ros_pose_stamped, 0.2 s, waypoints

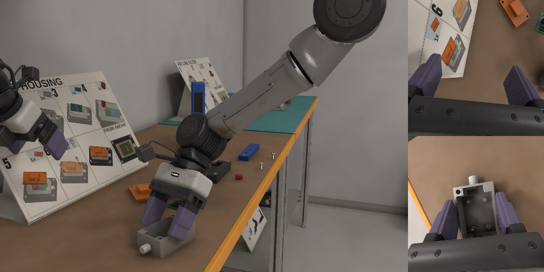R -39 -104 36, -38 48 -79, 78 63 0, 56. L 105 116 157, 51 -35 -79, -57 -82 0, 94. Base. Camera -659 -42 347, 95 -21 -24, -21 -98 -1
right_pose: {position: {x: -0.0387, y: -0.1040, z: 0.0361}, orientation: {x: -0.406, y: -0.855, z: -0.140, w: 0.292}}
right_gripper: {position: 0.0557}
left_pose: {position: {x: 0.1053, y: 0.1160, z: 0.1568}, orientation: {x: 0.903, y: -0.283, z: 0.310, w: 0.096}}
left_gripper: {position: 0.0940}
base: {forward: 0.0000, left: 0.0000, turn_left: 0.000}

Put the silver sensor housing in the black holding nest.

right_pose: {position: {x: -0.0387, y: -0.1039, z: 0.0501}, orientation: {x: -0.406, y: -0.855, z: -0.140, w: 0.292}}
right_gripper: {position: 0.0440}
left_pose: {position: {x: 0.1057, y: 0.1159, z: 0.1571}, orientation: {x: 0.903, y: -0.283, z: 0.310, w: 0.096}}
